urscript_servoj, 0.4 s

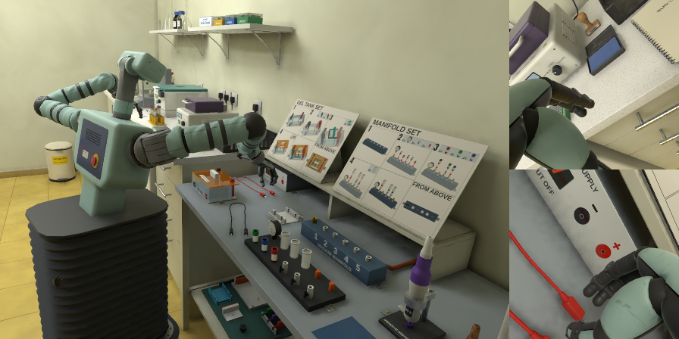R joints 111 61 -108 101 81 -75 106, 608 -233 50, -5 -18 -98, 98 -21 -1, 29, tips 13 19 105, 17 60 106, 3 60 105. L joints -55 77 93 126 128 -89 43, 326 456 246, 0 0 -100, -100 0 0, 81, tips 13 10 103, 18 -89 104, 3 -90 105. Torso joints 160. Base. Camera -448 -1243 596, 66 68 -32, 73 -68 5
servoj([1.9358, 1.0638, -1.8927, 1.7616, 1.4155, -1.3165, 1.8523]) # right
rq_move(165) # right
set_thumb([0.013, 0.019, 0.105]) # right
set_index([0.017, 0.060, 0.106]) # right
set_middle([0.003, 0.060, 0.105]) # right
servoj([-0.9563, 1.3382, 1.6300, 2.2049, 2.2282, -1.5581, 0.7508]) # left
rq_move(0) # left
set_thumb([0.013, 0.010, 0.103]) # left
set_index([0.018, -0.089, 0.104]) # left
set_middle([0.003, -0.090, 0.105]) # left
set_torso([0.160])
set_base([0.000, 0.000, 0.0000])

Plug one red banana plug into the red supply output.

servoj([1.8843, 1.0600, -1.8831, 1.6844, 1.3615, -1.2429, 1.7949]) # right
set_thumb([0.013, 0.019, 0.104]) # right
servoj([-0.9566, 1.3373, 1.6305, 2.2054, 2.2287, -1.5588, 0.7507]) # left
